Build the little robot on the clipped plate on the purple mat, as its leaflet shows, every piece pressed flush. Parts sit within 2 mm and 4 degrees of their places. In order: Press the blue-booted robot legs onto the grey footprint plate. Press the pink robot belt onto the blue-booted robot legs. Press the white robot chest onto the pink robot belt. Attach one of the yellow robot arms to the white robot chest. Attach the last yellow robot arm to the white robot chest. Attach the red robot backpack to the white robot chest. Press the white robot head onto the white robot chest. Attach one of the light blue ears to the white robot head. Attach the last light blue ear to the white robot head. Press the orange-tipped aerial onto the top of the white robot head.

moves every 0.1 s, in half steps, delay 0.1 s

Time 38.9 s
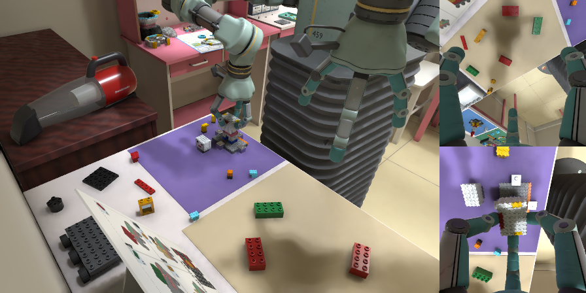C537 R512623440495600506598504519033t500472645i524514645m485509643e474551491 L548564351500600500443500582142t500582647i571459647m429459647e617522349

R500504500498510498500
R500508500498510498500i484479489m503498499
R500506500
R500506502
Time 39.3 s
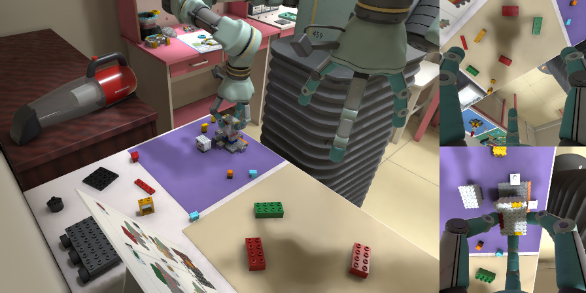C537 R512624439496600506599503514034t500472645i525514645m485510643e474552492 L548564351500600500443500582142t500582647i571459647m429459647e617522349

R500506502
Rm502498499
hold
R501504504
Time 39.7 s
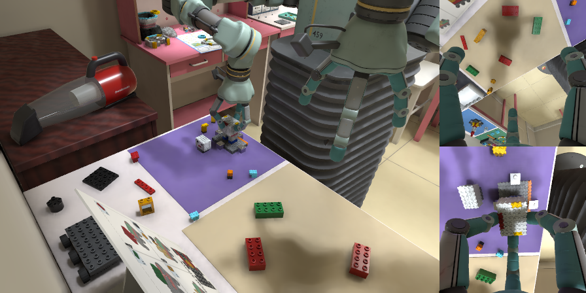C537 R512624439496600506599503514034t500472645i525514645m485509643e474553492 L548564351500600500443500582142t500582647i571459647m429459647e617522349

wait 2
R501500504t501517493m501498499
R501494504
R501492504
R500492502
R500492502t501517493m500498500
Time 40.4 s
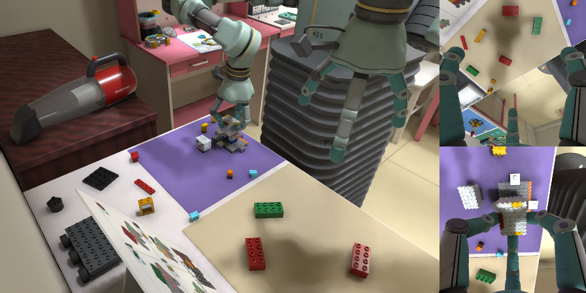C537 R512624439496600506599503514034t500472645i525514645m484509643e474553492 L548564351500600500443500582142t500582647i571459647m429459647e617522349

hold
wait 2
R500496502t500509497i490491496m501499500
Rt500499500i499500500m501500500
Rt500498500i501500500m499501500
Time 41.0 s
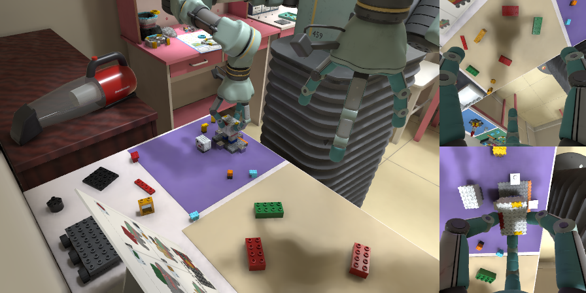C537 R512624439496600505599503514035t500471646i525515646m483509644e474552492 L548564351500600500443500582142t500582647i571459647m429459647e617522349

R502492502t500498500i503500500m497502500
R502482502t500498500i503500500
R502474504
R501470504
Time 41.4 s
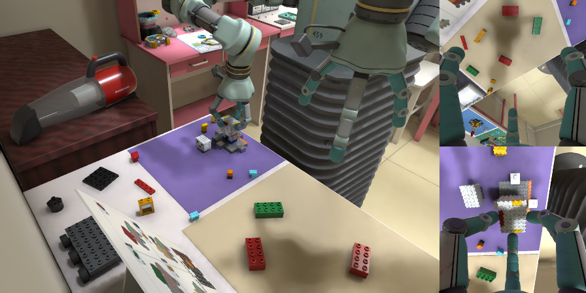C537 R512622439496600506599503514041t500468646i528516646m481511644e474552492 L548564351500600500443500582142t500582647i571459647m429459647e617522349

R501474506m495503501
R497484510496500497500i501501500m492504502
R494492515493500495500t500503501i497499501m500500503
R491498521491500495500t500510501i490495501m507496502
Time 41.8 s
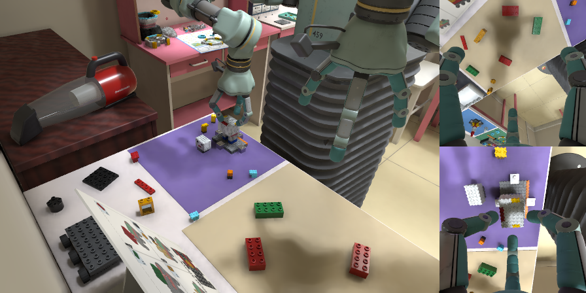C537 R512619440497600504599502514046t500468646i528516646m476514645e473549493 L548564351500600500443500582142t500582647i571459647m429459647e617522349

R493500521493500495500t500511501i490494500m509495501
R496500517t500511500i489494500m505497500
Ri494497499m504498499
R501498504498500500500t500503499i497498499m504498499
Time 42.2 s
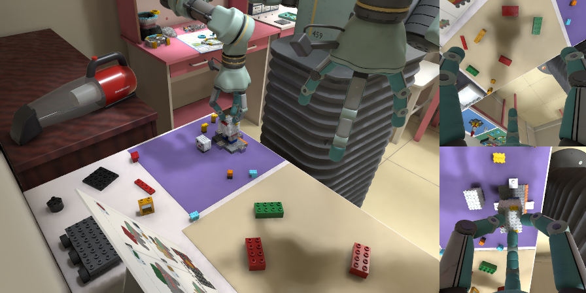C537 R510619443500600501599500514024t500480647i518510647m483509647e471551499 L548564351500600500443500582142t500582647i571459647m429459647e617522349

Rt500505498i493496497m510495497
Rt500502499i498499499m502499499
Rt500505498i494497497m504498497
Rt500500501i501500501m497502501
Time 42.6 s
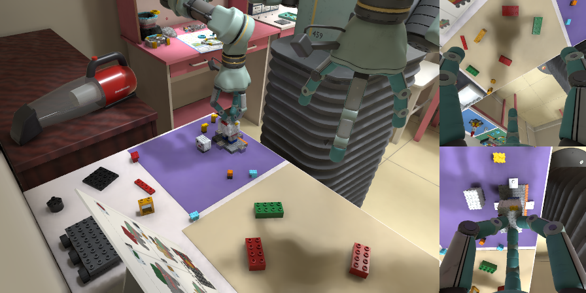C537 R510619442500600500599500514011t500486645i512507644m489506644e471551500 L548564351500600500443500582142t500582647i571459647m429459647e617522349

R500498502t500501500i498499500m502499500
Rt500503498i495497497m507496497
Rt500498501i502501501m498501501
R500502502t500502500i498499500m501500500
R500506502t500505499i495497498m504498498
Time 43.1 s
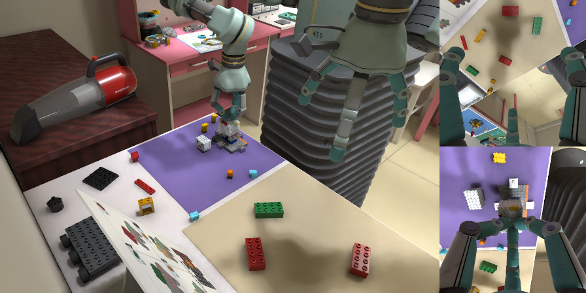C537 R510619442500600500599500514006t500487644i509505644m492504644e471551500 L548564351500600500443500582142t500582647i571459647m429459647e617522349

R501510504t500509496i489494494m510494494
R501512504t500497501i504502502m495503502
R502516504t500494503m493504504
R502520504t500493504
